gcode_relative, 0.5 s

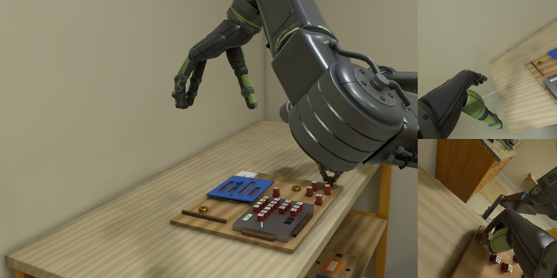R 338 -293 40, 0 1 -100, -100 3 0, 2, tips 15 34 124, 16 57 125, 7 44 72, -9 41 64, -21 39 57. L 443 253 369, 0 0 -100, -100 0 0, 96, tips 15 12 123, 21 -106 124, 4 -106 125, -13 -107 122, -28 -104 102. Base. Camera 147 936 515, 40 -87 -27, -91 -41 -5

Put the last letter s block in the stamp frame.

T1 G91 G1 X3.0 Y17.5 Z38.5 A-1.1 B-1.2 C-0.1 S0.0
T1 M100 (middle) 0.0 0.2 -4.1
T1 M100 (ring) -0.7 -0.1 -3.9
T1 M100 (little) 0.0 0.0 -3.5
T2 G91 G1 X0.0 Y-0.4 Z0.1
